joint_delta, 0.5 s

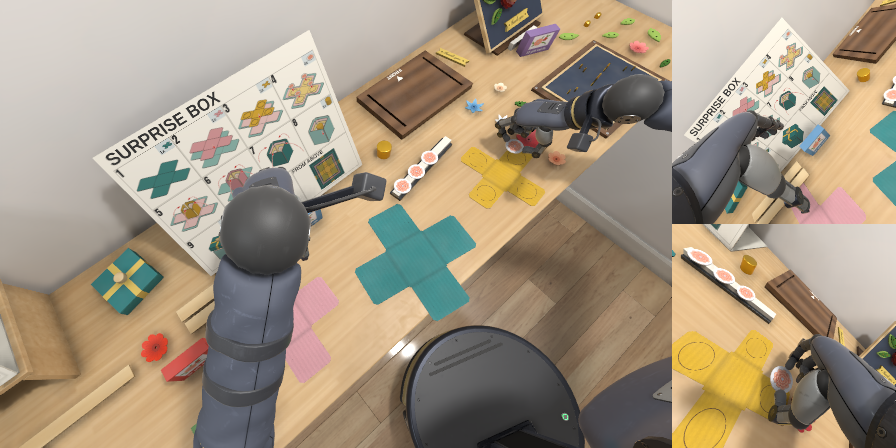R joints 59 47 -68 106 50 -61 33, 562 -153 38, 1 0 -100, 90 44 1, 20, tips 17 23 107, 17 70 108, 6 45 62, -10 43 56, -22 42 51. L joints 38 62 -9 119 62 -97 30, 492 361 216, 0 0 -100, -100 0 0, 96, tips 15 12 123, 21 -106 124, 4 -106 125, -13 -107 122, -28 -104 102. Torso joints 635. Base. Camera 263 346 653, 40 -9 -91, -36 -93 -6

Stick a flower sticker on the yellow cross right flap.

R465529496507487536493485t500503499i501493497m500500500r500500500l500500500 L501500499500499499500500
